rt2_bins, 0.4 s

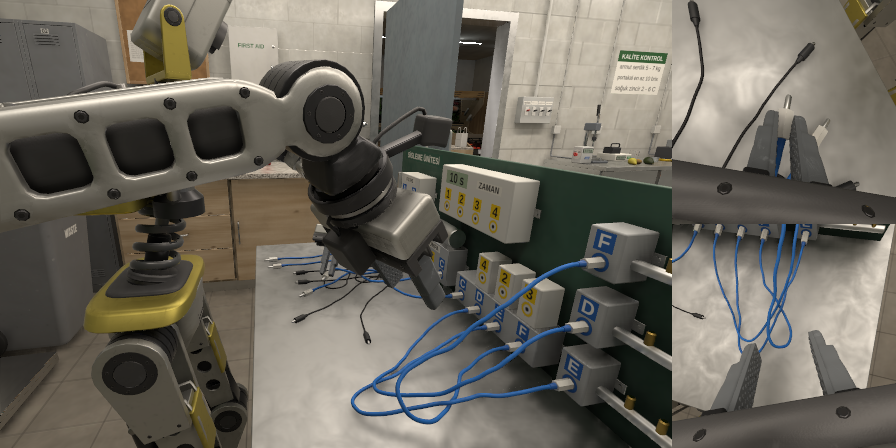R 341 -396 285, 54 25 -81, 42 -91 0, 45. L 347 110 74, -34 -57 -75, -86 51 0, 12. Base. Camera 197 -696 445, 20 94 -29, 98 -21 1

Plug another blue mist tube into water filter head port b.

0 128 128 128 128 128 128 150 140 160 150 129 128 216 255 128 128 128
